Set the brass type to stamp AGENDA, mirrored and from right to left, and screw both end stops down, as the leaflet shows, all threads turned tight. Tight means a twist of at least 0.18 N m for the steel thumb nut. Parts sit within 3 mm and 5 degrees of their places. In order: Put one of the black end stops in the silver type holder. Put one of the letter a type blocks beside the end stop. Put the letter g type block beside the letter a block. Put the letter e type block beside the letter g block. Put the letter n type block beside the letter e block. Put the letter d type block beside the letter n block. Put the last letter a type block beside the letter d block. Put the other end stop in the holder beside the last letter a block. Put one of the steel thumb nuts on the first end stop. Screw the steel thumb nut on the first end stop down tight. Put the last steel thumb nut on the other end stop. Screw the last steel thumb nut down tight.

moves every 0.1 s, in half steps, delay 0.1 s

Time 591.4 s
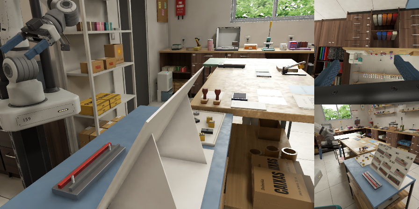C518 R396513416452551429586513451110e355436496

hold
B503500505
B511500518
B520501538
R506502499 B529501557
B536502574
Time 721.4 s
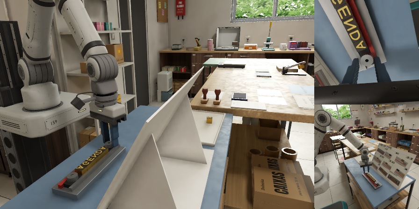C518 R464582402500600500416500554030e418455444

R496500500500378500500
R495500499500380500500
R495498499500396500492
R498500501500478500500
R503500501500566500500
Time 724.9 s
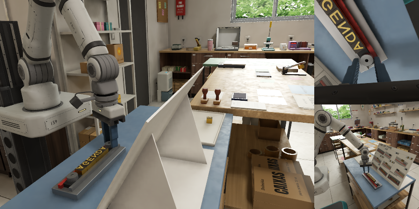C518 R464582402500600500426500567030e418455444

R494498501502384499500
R496500500500386500500
R496500500499386498500
R496500500500400500493
R497500499500480500500
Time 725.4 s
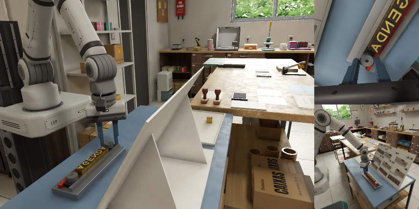C518 R463582403501600500405501469030e417455444

R503500501500568500500
R505500501500612500500
R507500500500622500500
R506500499500622500500
R508500498502622499500
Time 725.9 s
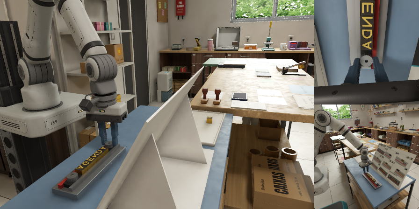C518 R463582402500600500403500526025e418455444

R507498496502622499500
R505498497500606500505
R503500498500522500500
R501500502499434498500
R498500504499388498500
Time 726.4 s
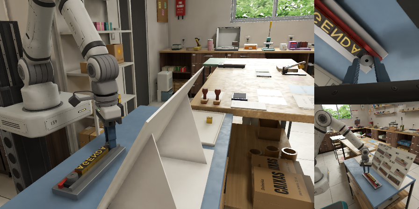C518 R464582402500600500447500585030e418456443

R494498506500378500500
R495498503500378500500
R496500500500380500500
R495500499500380500500
R495500499500396500493
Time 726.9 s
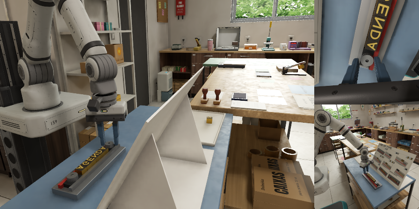C518 R463582403500600500400500491030e418455444

R498500501500478500500
R503500501500566500500
R505500501500612500500
R507500500500622500500
R507498500500622500497
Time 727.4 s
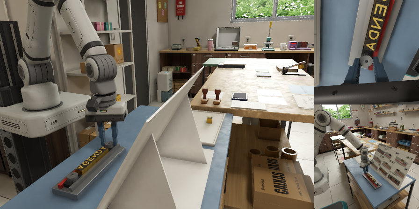C518 R463582402500600500401500515025e418455444

R506498499502622499500
R507498496502622499500
R505498497500606500505
R504500500499524498500
R501500502499434498500
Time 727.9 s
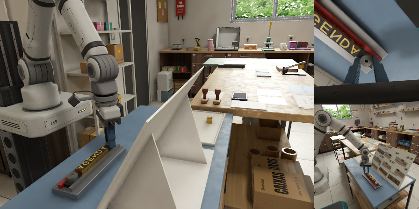C518 R464582402500600500458500591027e418456443

R496500505500388500500
R495498503500380500500
R495500503500378500500
R494500501500378500500
R495500499500380500500
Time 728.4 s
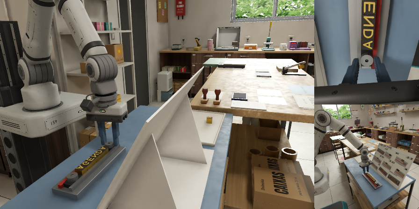C518 R463582403500600500401500513030e418455444

R495498499500396500493
R498500501500478500500
R504500502500566500500
R505500501500612500500
R507500500500622500500
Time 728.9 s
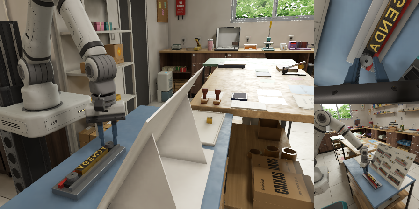C518 R463582403500600500400500493026e417455444

R506500499500622500500
R507500496500622500497
R507500496502622499500
R505498497499604498505
R502500499499524498500
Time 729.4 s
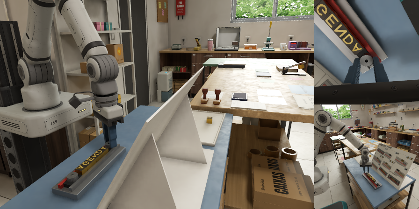C518 R464582402500600501449499586025e418456443

R501500502499438498500
R499500503500394500500
R498500504500384500500
R497500502500384500500
R496500500500384500500
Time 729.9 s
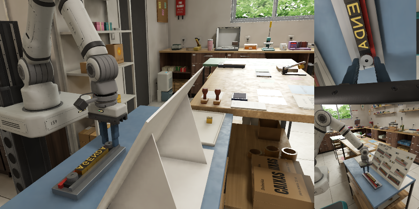C518 R464582403500600500408500539030e418455444

R495498499500384500500
R495498499500392500500
R496500500500432500500
R498500501500474500500
hold
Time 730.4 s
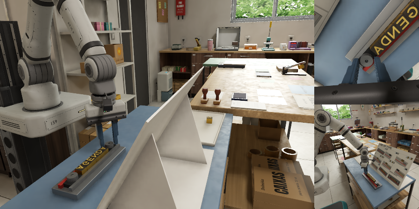C518 R463582402500600500409500458030e417455444

hold
R503500501500548500492
R504500502500594500500
R505500501500614500500
R507500500502616499500
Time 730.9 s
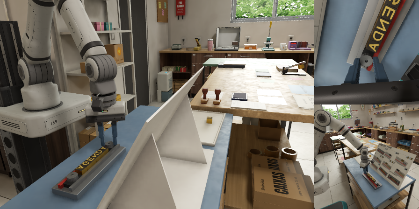C518 R463582402500600500400500499025e418455444

R506500499502616499500
R508500498500614500500
R507500496500614500500
R505500497499600498505
R504500500499520498500
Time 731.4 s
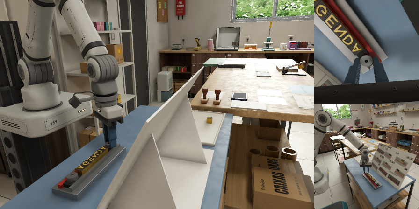C518 R464582402500600500450499586025e418456443

R499500503500432500500
R495500503500388500500
R495498503500378500500
R495498503500378500500
R494500501500380500500
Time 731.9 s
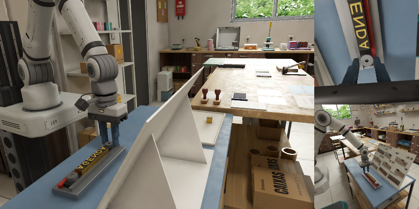C518 R464582402500600500406500534030e418455444

R495500499500380500500
R495500499500394500493
R498500501500476500500
R503500501500568500500
R505498501500612500500
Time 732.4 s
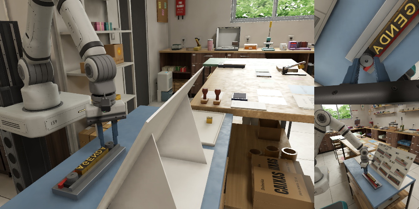C518 R463582402500600500404500472026e417455444

R507498500500620500500
R508498498502622499500
R508498498502622499500
R507498496500622500500
R505498497500606500505
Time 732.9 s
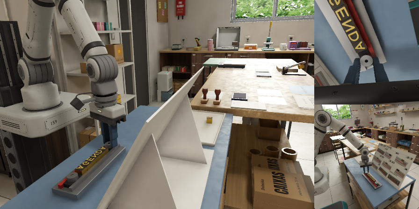C518 R464582402500600501432499573025e418455443

R503500498499524498500
R501500502499434498500
R496500505500388500500
R495498503500378500500
R495498503500378500500
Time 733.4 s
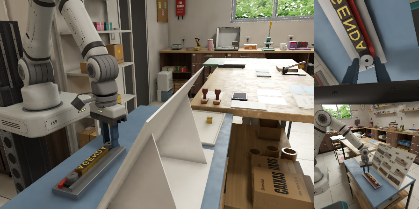C518 R464582402500600500416500554030e418455443

R494500501500380500500
R495500499500380500500
R495500499500396500493
R498500501500478500500
R504500502500566500500
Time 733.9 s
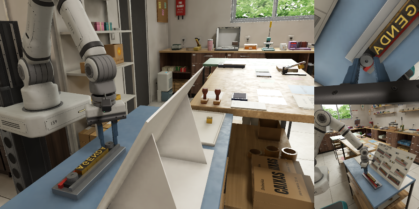C518 R463582402500600500408500460026e417455444

R505500501500612500500
R507500500500622500500
R506498499502622499497
R508498498502622499500
R507498496500622500500
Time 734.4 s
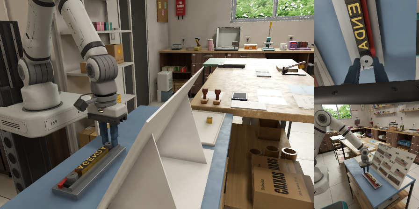C518 R464582402500600501417500556025e418455443

R505498497500604500505
R504500500499522498500
R499500503499432498500
R496500505500388500500
R495500503500380500500
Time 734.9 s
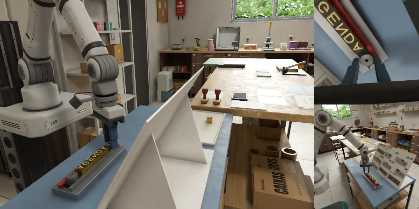C518 R464582402500600500430500571030e418455443

R494500501500378500500
R494498501500378500500
R496498500500380500500
R496500500500396500493
R497500499500476500500
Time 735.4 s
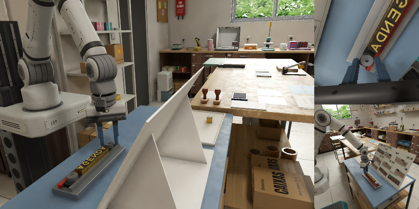C518 R463582403500600500405500470030e418455444

R503500501500562500500
R507500500500606500500
R507500500500616500500
R506500499500618500497
R508498498500616500500
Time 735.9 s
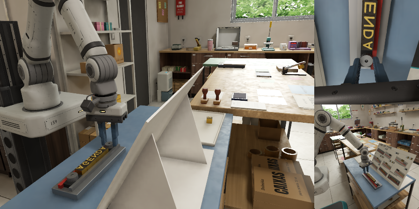C518 R463582402500600500402500522025e418455444

R507498496499616498500
R505498497499608498500
R505498497499570498500
hold
hold
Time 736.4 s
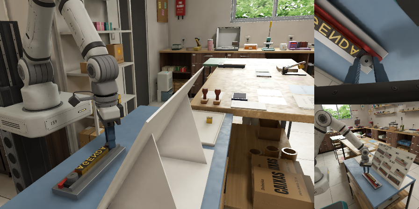C518 R464582402500600500459500591025e418456443

hold
R501500502502454499505
R499500503500406500500
R498500504499386498500
R496500505499384498500
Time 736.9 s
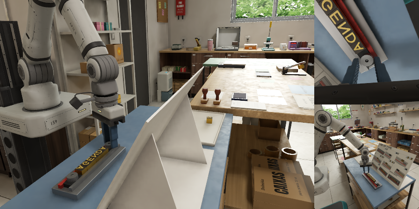C518 R464582402500600500433500575030e418456443

R494498501500384500500
R496498500500384500500
R496500500500386500500
R495500499500402500493
R497500499500480500500
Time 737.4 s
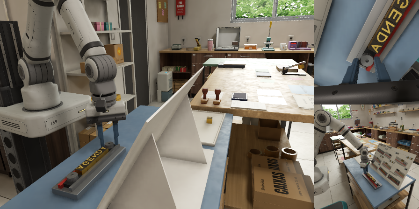C518 R463582403501600500402501478030e417455444

R503500501500568500500
R505500501501612502500
R507500500501620502500
R507500500500622500500
R506498499499622498500
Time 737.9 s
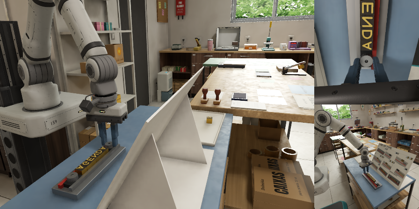C518 R463583402499600500407499536025e418455443

R508498498499622498500
R505498497502606499505
R504498500502524499500
R501500502499434498500
R498500504499388498500
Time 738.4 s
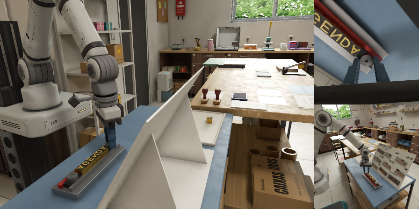C518 R464582402500600500447500585030e418456443

R495500503500378500500
R495498503500378500500
R494500501500380500500
R493500500500380500500
R495500499500394500493
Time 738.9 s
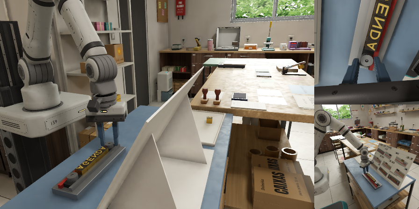C518 R463583403500600500400500491030e418455444

R500500500500476500500
R504500502500568500500
R505500501500612500500
R507498500500622500500
R506498499500622500500
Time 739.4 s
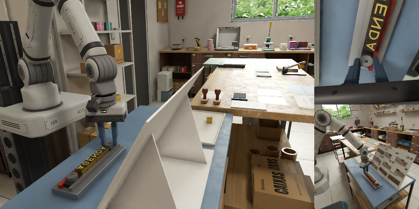C518 R463583402500600500401500515025e418455444

R506498499500622500500
R507498496502622499500
R505498497501604497505
R504498500499522498500
R499500503500434500500
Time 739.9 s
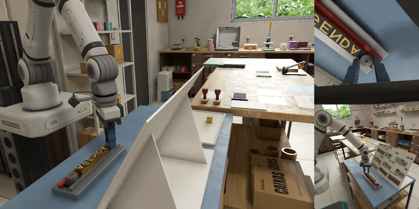C518 R464582402500600500458500591030e418456443

R495502503500388500500
R495500503500380500500
R495498503500378500500
R494500501500378500500
R495500499499380498500
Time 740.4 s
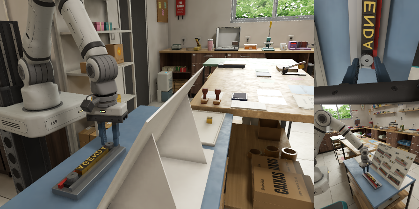C518 R463582403500600500401500513030e418455443

R495500499500396500493
R498498501500478500500
R503500501500566500500
R505500501500612500500
R507500500500620500500
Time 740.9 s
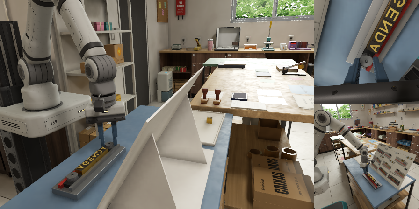C518 R463583402500600500400500493025e418455443

R506500499500622500500
R506500499500622500500
R505500497502622499500
R505500497502604499505
R504500500500524500500
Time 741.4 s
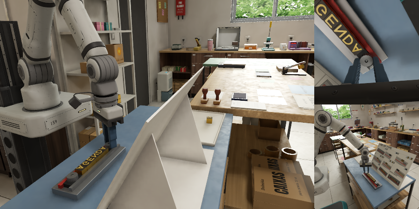C518 R464583402500600500449500586025e418456443

R501500502499438498500
R498500504499394498500
R495498503500384500500
R495498503500384500500
R496500500500386500500
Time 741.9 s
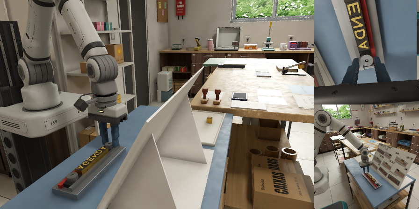C518 R464582402500600500408500538030e418455443

R493500500500386500500
R495500499500392500500
R497500499500432500500
R498500501500474500500
hold
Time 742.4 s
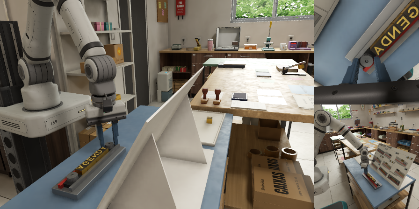C518 R463583402500600500409500458030e418455443

hold
R503498501500548500493
R505500501500594500500
R505500501500614500500
R507500500500614500500
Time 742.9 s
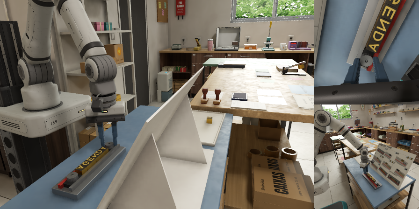C518 R463583402500600500400500500026e418455443

R506500499502616499500
R506500499502616499497
R505500497500616500500
R505500497500598500505
R502500499499518498500
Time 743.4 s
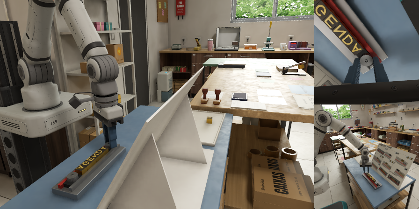C518 R464583402500600500450500586025e418456443

R499500503499432498500
R496500505500388500500
R495500503500380500500
R494500501500380500500
R494498501500378500500
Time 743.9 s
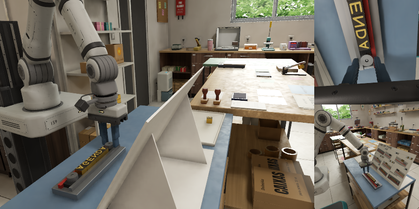C518 R464583402500600500411500545030e418455443

R496498500500378500500
R495500499500396500492
R497500499500478500500
R503500501500566500500
R505500501500612500500
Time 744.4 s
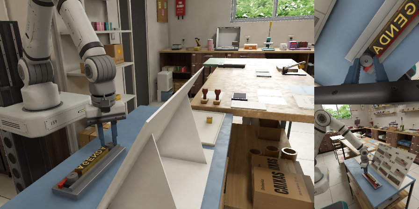C518 R463583402500600500404500472025e417455443

R507500500500622500500
R506500499500622500500
R508500498500622500500
R507500496500622500500
R505500497502604499505
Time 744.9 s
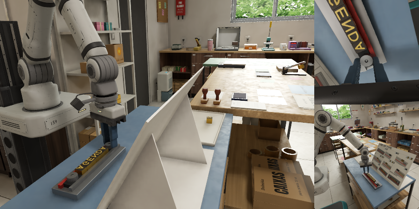C518 R464583402500600500424500565025e418455443

R503500501502522499500
R501500502499434498500
R498500504499388498500
R495498503500378500500
R494500501500378500500
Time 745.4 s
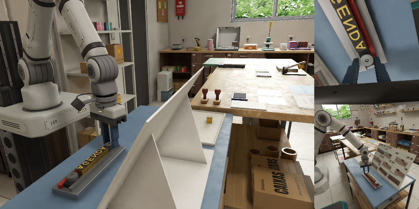C518 R464583402500600500416500554030e418456443

R494500501500380500500
R494500501500380500500
R495498499500394500493
R499500498500476500500
R503500501500568500500
